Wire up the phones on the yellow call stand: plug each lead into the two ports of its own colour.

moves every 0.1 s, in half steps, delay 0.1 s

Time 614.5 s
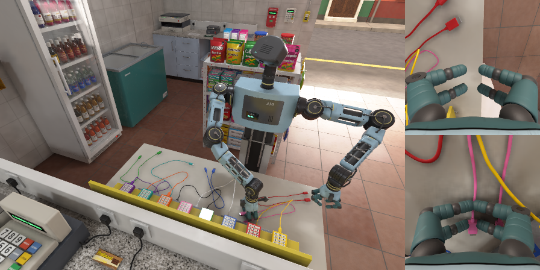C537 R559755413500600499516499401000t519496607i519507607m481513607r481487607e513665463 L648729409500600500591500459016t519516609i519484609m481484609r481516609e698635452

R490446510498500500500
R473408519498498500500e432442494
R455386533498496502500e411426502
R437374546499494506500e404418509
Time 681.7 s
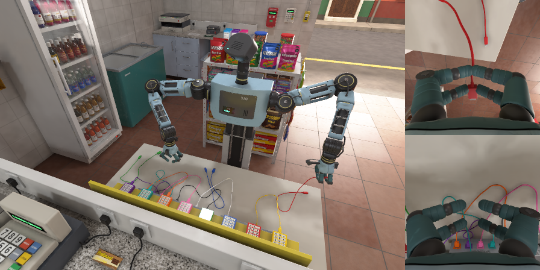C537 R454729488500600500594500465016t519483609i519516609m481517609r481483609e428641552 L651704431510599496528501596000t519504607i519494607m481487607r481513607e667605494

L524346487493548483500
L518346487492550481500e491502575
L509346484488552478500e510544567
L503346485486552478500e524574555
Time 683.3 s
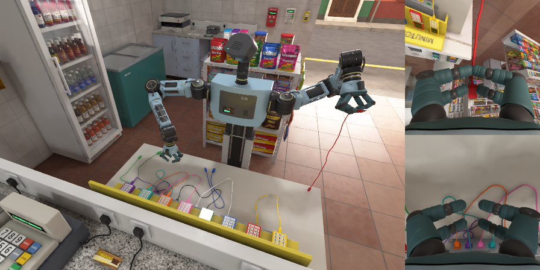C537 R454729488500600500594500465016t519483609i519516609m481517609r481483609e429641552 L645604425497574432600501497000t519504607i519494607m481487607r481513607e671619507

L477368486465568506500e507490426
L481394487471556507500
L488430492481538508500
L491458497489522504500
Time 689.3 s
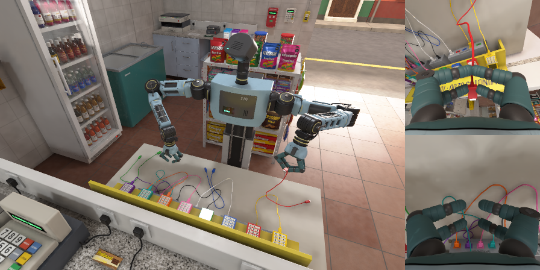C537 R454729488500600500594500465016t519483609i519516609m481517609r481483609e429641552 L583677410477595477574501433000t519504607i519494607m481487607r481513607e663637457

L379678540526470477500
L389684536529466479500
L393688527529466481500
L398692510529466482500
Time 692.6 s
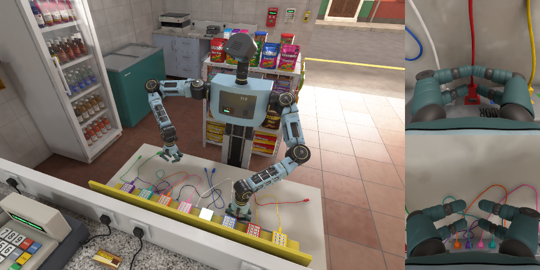C537 R454729488500600500594500465016t519483609i519516609m481517609r481483609e429641552 L544748405501600502592500460000t519504607i519494608m481487607r481513607e610670435

L493500475
L493500473
L493500473
hold
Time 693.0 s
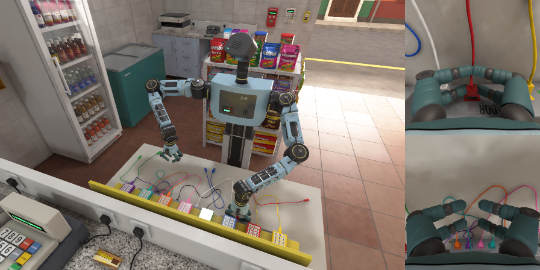C537 R454729488500600500594500465016t519483609i519516609m481517609r481483609e429641552 L543748402500600501592500460000t519504607i519494608m481487607r481513607e608670435

hold
hold
hold
hold
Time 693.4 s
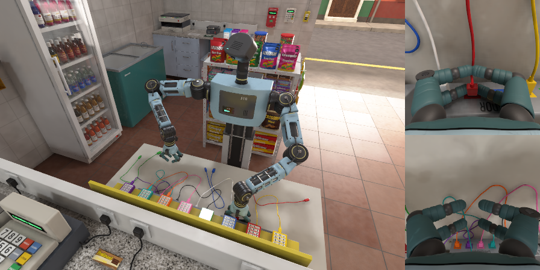C537 R454729488500600500594500465016t519483609i519516609m481517609r481483609e429641552 L543748402500600501592500460000t519504607i519494608m481487607r481513607e608670435

Li500522476
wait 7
L502500498
L505500503
L509500515
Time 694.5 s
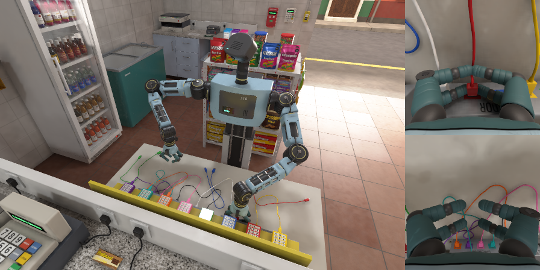C537 R454729488501600500594500465016t519483609i519516609m481517609r481483609e429641552 L543748402500600501592500460000t519504607i519494608m481487607r481513607e608670435

L513500526
L516500532
L514498530
L509498519
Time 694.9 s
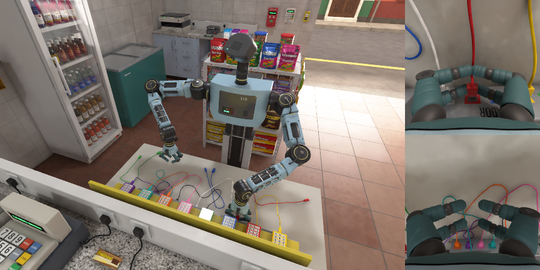C537 R454729488501600500594500465016t519483609i519516609m481517609r481483609e429640552 L545748406500600501592500460000t519504607i519494608m481487607r481513607e611671435

hold
L503500504
hold
hold
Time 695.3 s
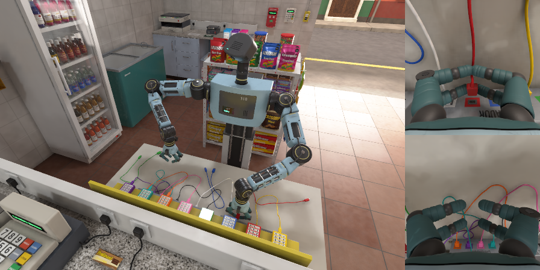C537 R454729488501600500594500465016t519483609i519516609m481517609r481483609e429641552 L545748407501600501592500460000t519504607i519494608m481487607r481513607e612671436

hold
L500502500489498504500
L498504498477496508500
L497506496468494512500
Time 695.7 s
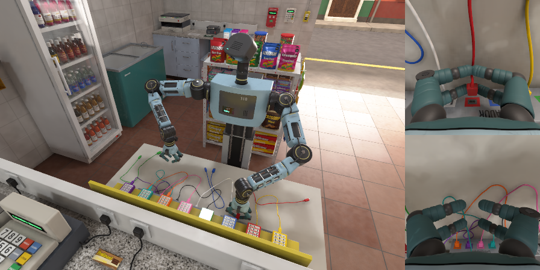C537 R454729488501600500594500465016t519483609i519516609m481517609r481483609e429640552 L545748406500600499592500460000t519504607i519494608m481487607r481513607e612671436

L497504496468494512500
L497502494475496509500
L495500493
L496500491
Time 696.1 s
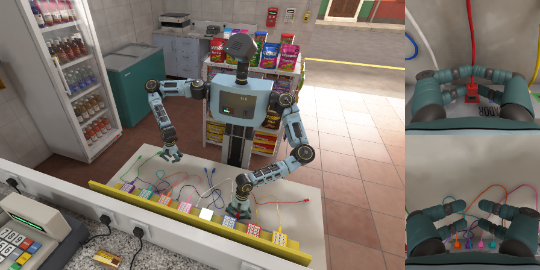C537 R454729488501600500594500465016t519483609i519516609m481517609r481483609e429641552 L544749405494598482593499463000t519504607i519494608m481487607r481513607e617672437

L496500489
L496500487
L496498487
L496498487
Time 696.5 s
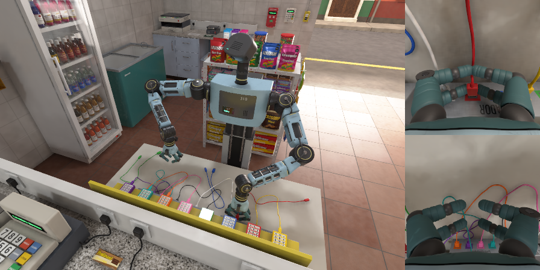C537 R454729488501600500594500465016t519483609i519516609m481517609r481483609e429641552 L543749403494598481593499463000t519504607i519494608m481487607r481513607e615672437

L498498486
L497500484
L497498484
L496496487
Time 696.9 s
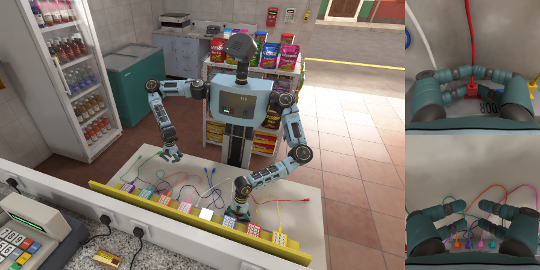C537 R454729488500600500594500465016t519483609i519516609m481517609r481483609e429641552 L542749401494598482593499463000t519504607i519494608m481487607r481513607e614672437

hold
hold
hold
hold
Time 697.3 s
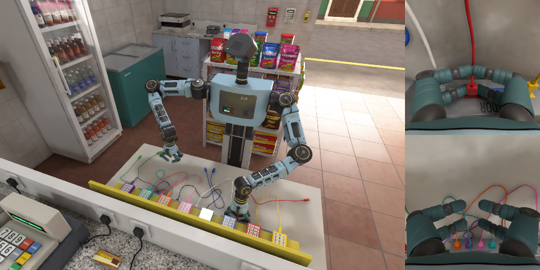C537 R454729488500600500594500465016t519483609i519516609m481517609r481483609e429641552 L542749400494598481593499463000t519504607i519494608m481487607r481513607e613672437

hold
hold
hold
hold
hold
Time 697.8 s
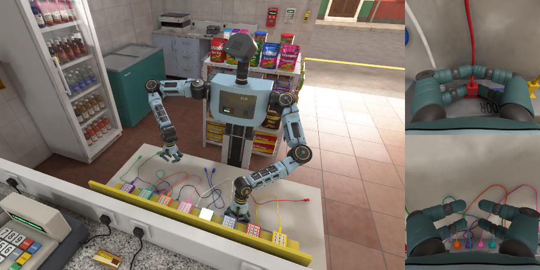C537 R454729488500600500594500465016t519483609i519516609m481517609r481483609e429641552 L542750400494598481593499463000t519504607i519494608m481487607r481513607e613672437

L500496498
L502496502
L507496515
L513494528
L515496536
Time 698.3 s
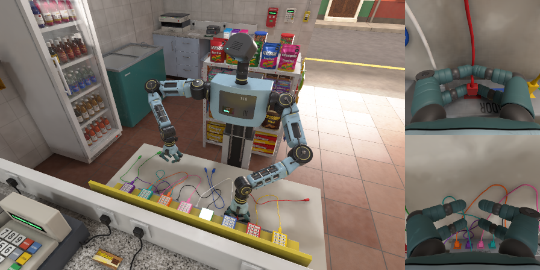C537 R453730488501600500594500465016t519483609i519516609m481517609r481483609e429641552 L542750401494598481593499463000t519504607i519494608m481487607r481513607e615672437

L515496536
L510498523
hold
L503500504
